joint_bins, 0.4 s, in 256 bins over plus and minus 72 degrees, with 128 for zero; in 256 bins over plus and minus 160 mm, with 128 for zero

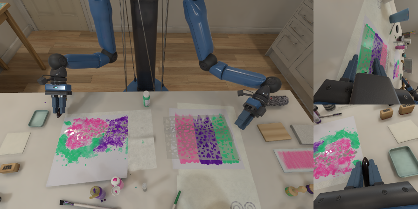R joints 37 -5 126 26 -79 151, 488 -400 52, 76 -3 -65, -4 -100 0, 19. L joints 43 27 81 57 -98 -12, 586 433 56, 59 -58 -56, 2 -68 73, 40. Torso joints 511. Camera 918 9 687, -58 6 -81, 5 100 4

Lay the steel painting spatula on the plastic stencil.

128 130 131 127 123 131 42 134 127 149 133 114 142 107 128
